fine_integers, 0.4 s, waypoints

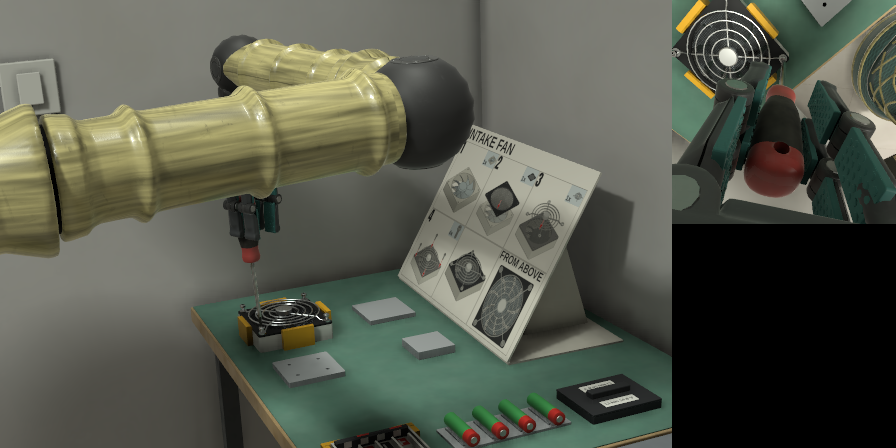R 669 152 206, 0 1 -100, -96 -27 0, 31. Base. Camera -109 -1119 631, 57 78 -28, 80 -60 -6
66876,15178,20570,-24955,19006,52,3084,0,0,0

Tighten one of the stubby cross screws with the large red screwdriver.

67103,15385,20726,-30418,7580,8,0,0,0,-1
